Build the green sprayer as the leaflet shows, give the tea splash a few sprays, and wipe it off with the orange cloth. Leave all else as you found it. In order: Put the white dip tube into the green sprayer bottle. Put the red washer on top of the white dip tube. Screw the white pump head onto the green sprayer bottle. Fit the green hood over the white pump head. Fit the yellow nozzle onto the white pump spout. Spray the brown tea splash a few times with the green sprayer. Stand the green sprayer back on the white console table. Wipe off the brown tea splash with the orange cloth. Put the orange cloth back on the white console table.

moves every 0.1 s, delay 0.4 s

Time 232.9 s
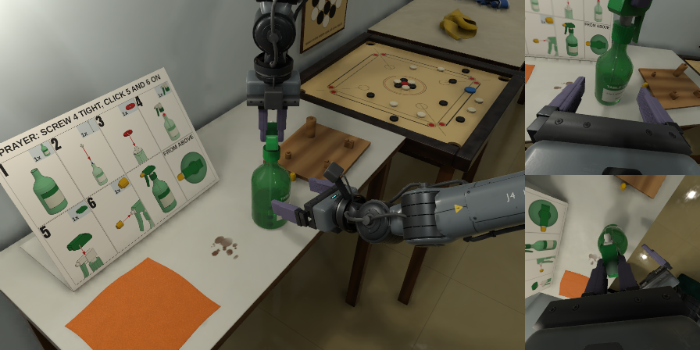C539 R503624429500600500600500500023e516522494 L514650417438534570575500566093e610574344

R500500500500500500519 L500500500500500500495
hold
hold
hold
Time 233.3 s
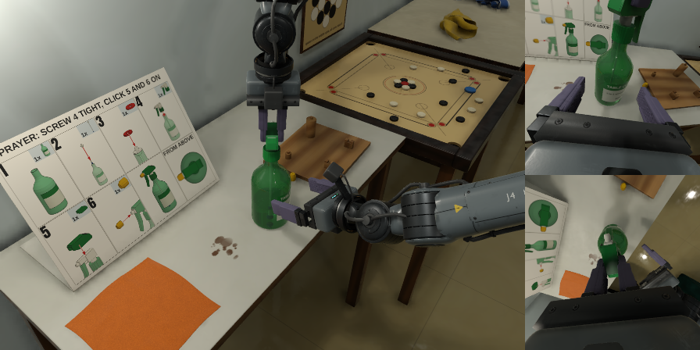C539 R503624429500600500600500500023e516522494 L514650417438534570575500566093e610574344

L500500500500500500495
hold
L500500500500500500495
hold
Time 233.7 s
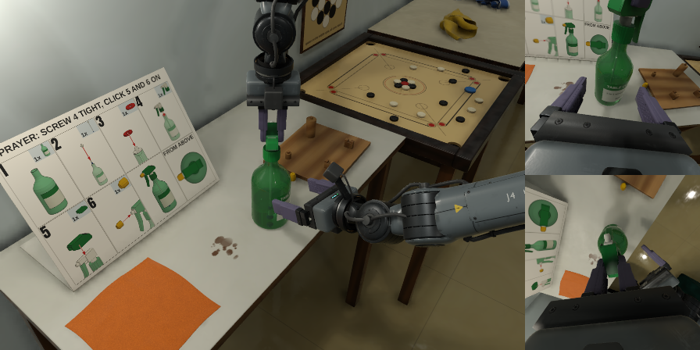C539 R503624429500600500600500500025e516522494 L514650417438534570575500566088e610574344

L500500500500500500495
hold
L500500500500500500495
hold
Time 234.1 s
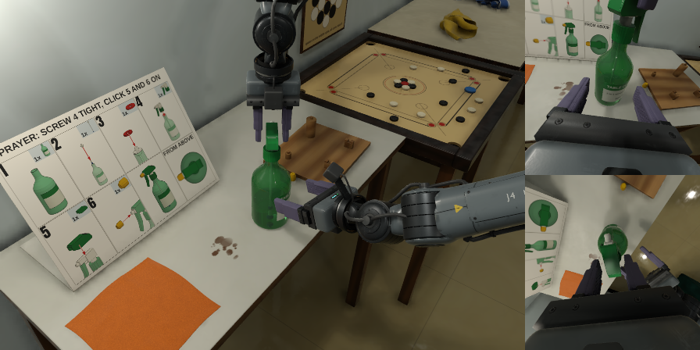C539 R503624429500600500600500500042e516522494 L514650417438534570575500566078e610574344

L500500500500500500495
hold
L500500500500500500495
hold
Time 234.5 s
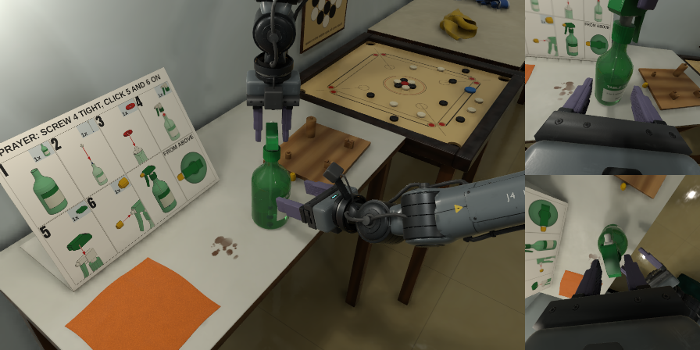C539 R503624429500600500600500500042e516522494 L514650417438534570575500566068e610574344

L500500500500500500495
hold
L500500500500500500495
hold
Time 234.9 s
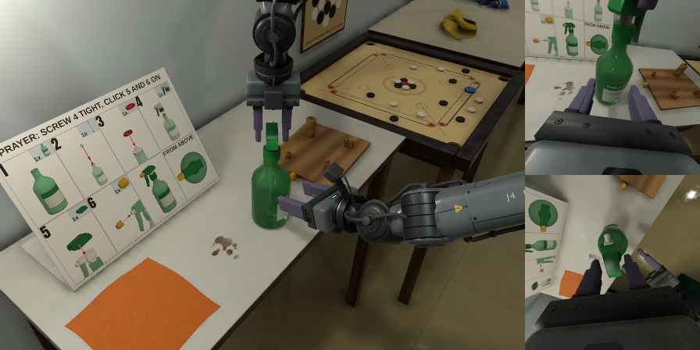C539 R503624429500600500600500500042e516522494 L514650417438534570575500566058e610574344

R500495500 L502497498499500500497
R500477500 L509489493494503499500
R501464500500497500500 L516481488489505497500
R505471503499487501500 L517476485486506496500
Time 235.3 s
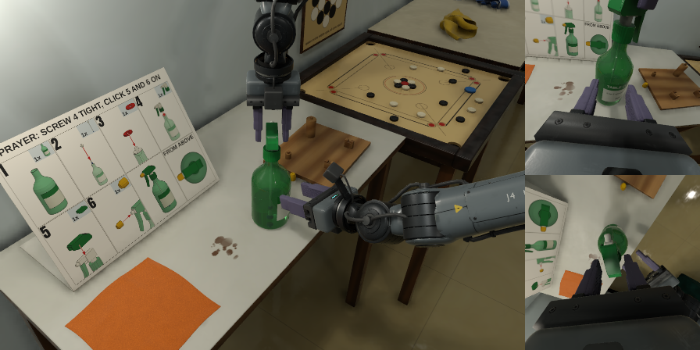C539 R503624429500600500600500500042e516522494 L514650417438534570575500566048e610574344

R510485508499477502500 L517475488485508496500
R512493510499473502500 L513476492486509496500
R511495510498473502500 L509477494486509495500
R510497510498473502500e497487514 L505478497486509494500
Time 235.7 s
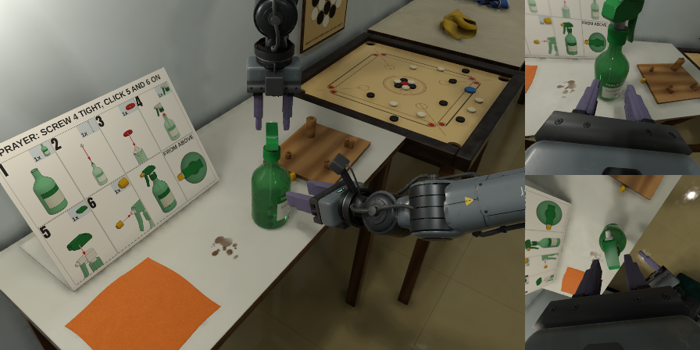C539 R503613429499600499600501505042e514515497 L519644413442544568578505562045e613564335

R510500510499472503500 L501479501486510494500
R510503511499472503500 L496480504487511495500
R509505512499473503500 L492481507488511494500
R508508512499473504500 L488482510488511494500
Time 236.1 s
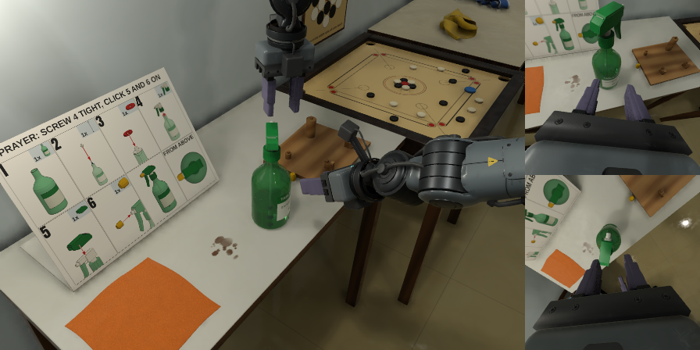C539 R508610433497600496592504539042e513511503 L524635409453560564585512551045e612555329

R508511512499473504500 L484483513488512494500
R507514513500473504500e499497508 L480485516489512493500
R506517513500473504500e499499507 L478487518490511493500
R505520513500473505500e499502506 L477488519491511493500
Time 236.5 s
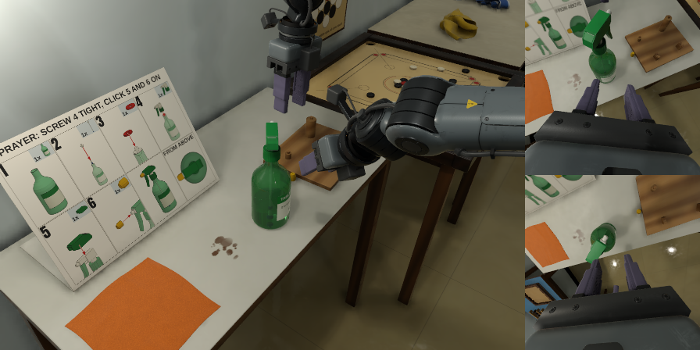C539 R512611438495600493567509573042e512507508 L523626411468576557593513535045e602550328

R506523514500473505500 L477489519492510494500
R505525515500473505500 L476491520493509494500
R504527515500473505500e498520515 L478493518494508495500e458479531
R503530515500473506500e498530521 L487496511497505497500
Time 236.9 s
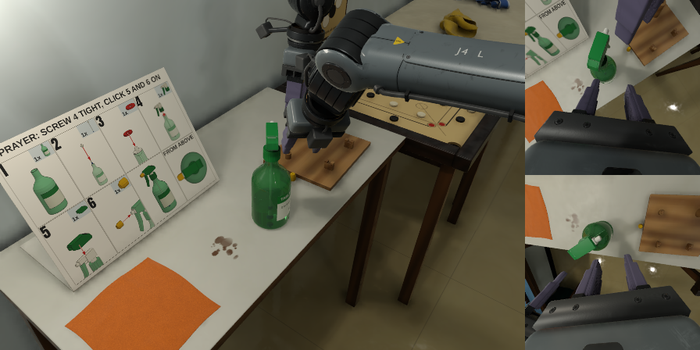C539 R516618444492599488526513596042e511507512 L513618418487588546599508514045e575549340

R503534515500473506500e500537526
R504537516501473506500e503541527
R502539517501473507500e507544528
R500541517501473507500e510542528
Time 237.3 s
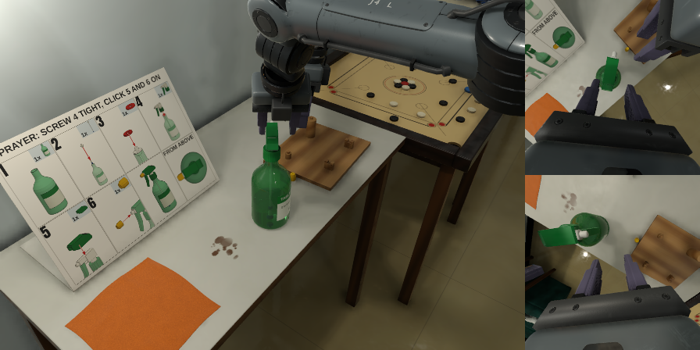C539 R517630451489598485484514598042e511515518 L503614426499592538600501501045e558542353

R500544518501473507500e511536521
R500547518501473508500e513535519
R500544517501476507500e515534518
R501526510501486504500e510521511
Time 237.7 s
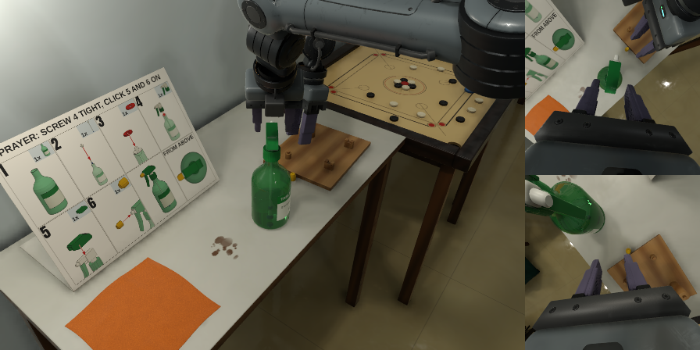C539 R518644457487597481450510586042e512529527 L503615426500592538600500500045e558542353

R499507502500495502500
hold
R500499500
hold
